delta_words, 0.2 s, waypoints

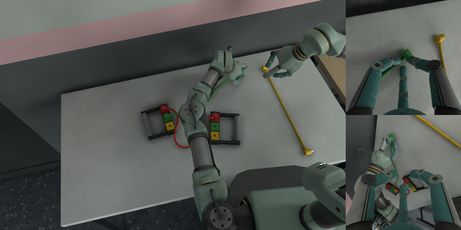R 318 820 652, -36 90 24, 15 30 -94, 35, tips 0 -25 147, 22 13 147, -22 13 146. L 240 1020 798, 41 84 35, 80 -52 31, 17, tips 0 19 147, 13 -7 147, -13 -8 146. Base. Camera 1044, -6 86 50, 100 7 0

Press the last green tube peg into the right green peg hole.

R down 1 away 2 tipaway 0 open 1t500500500i500500500m500500500 L right 1 down 7 tipnear 1 close 17t500500500i496502500m504502501 B500500500
